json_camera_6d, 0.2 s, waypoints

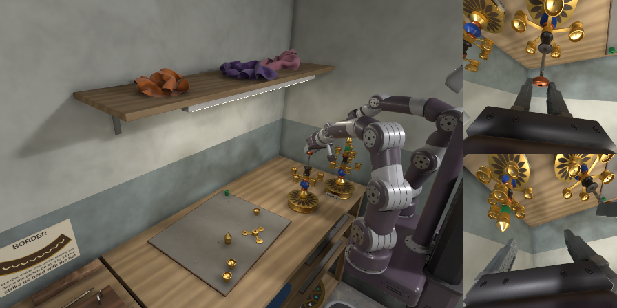R 532 -106 1324, -35 49 80, -83 22 -50, 94. L 366 -20 1288, -14 33 93, -98 6 -17, 31. Base. Camera 843, 2 -90 -43
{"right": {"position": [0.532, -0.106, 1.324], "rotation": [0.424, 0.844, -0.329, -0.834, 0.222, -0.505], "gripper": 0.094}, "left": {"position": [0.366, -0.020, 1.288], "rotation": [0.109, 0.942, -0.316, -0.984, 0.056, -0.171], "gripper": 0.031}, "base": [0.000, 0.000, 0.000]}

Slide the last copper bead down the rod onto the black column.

{"right": {"position": [0.532, -0.106, 1.324], "rotation": [0.424, 0.844, -0.329, -0.834, 0.222, -0.505], "gripper": 0.094}, "left": {"position": [0.366, -0.014, 1.291], "rotation": [0.109, 0.942, -0.316, -0.984, 0.056, -0.172], "gripper": 0.000}, "base": [0.000, 0.000, 0.000]}
